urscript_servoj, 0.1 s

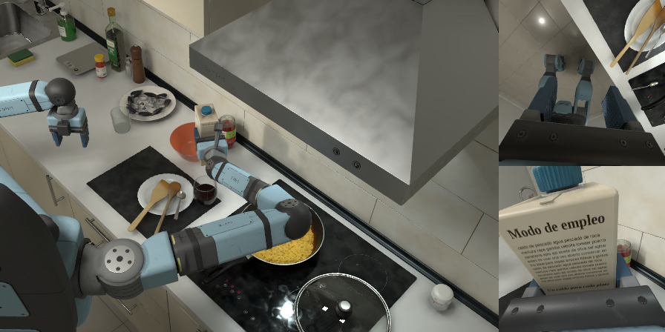R joints 101 72 -122 106 -48 -29 -41, 683 -444 1139, 97 25 -1, 25 -97 0, 61. L joints 98 8 -79 93 -81 102 -95, 510 -62 1246, 0 0 -100, -2 -100 0, 66. Torso joints 355. Camera -665 -517 2329, 71 -4 -70, -1 -100 5
servoj([1.7651, 1.2534, -2.1313, 1.8566, -0.8348, -0.5011, -0.7184]) # right
rq_move(90) # right
servoj([1.7163, 0.1471, -1.3804, 1.6196, -1.4127, 1.7750, -1.6611]) # left
rq_move(76) # left
set_torso([0.355])

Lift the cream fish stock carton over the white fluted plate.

servoj([1.7672, 1.2234, -2.1409, 1.9491, -0.7858, -0.5532, -0.7859]) # right
rq_move(117) # right
servoj([1.7428, 0.1185, -1.4134, 1.5712, -1.3965, 1.7478, -1.7796]) # left
rq_move(83) # left
set_torso([0.356])
